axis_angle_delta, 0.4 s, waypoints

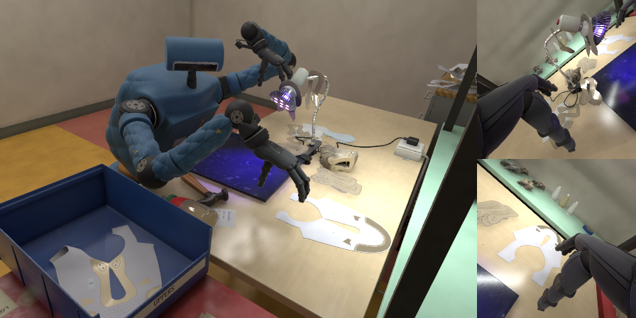R 790 -288 91, 12 6 -99, 98 15 13, 96, tips 17 -13 122, 29 105 124, 6 107 125, -18 107 121. L 497 172 207, 17 0 -99, -99 0 -17, 96, tips 17 13 122, 29 -106 123, 6 -107 125, -18 -107 121. Camera 1070 -992 562, -45 76 -47, 83 55 9

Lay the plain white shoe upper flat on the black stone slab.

right position: 6.2 0.6 -0.5; rotation: 0.05 0.80 0.60 3.4; thumb: 0.0 0.0 0.0; index: 0.0 0.2 0.0; middle: 0.0 0.0 0.0; ring: 0.0 0.0 0.0
left position: 0.0 0.0 0.0
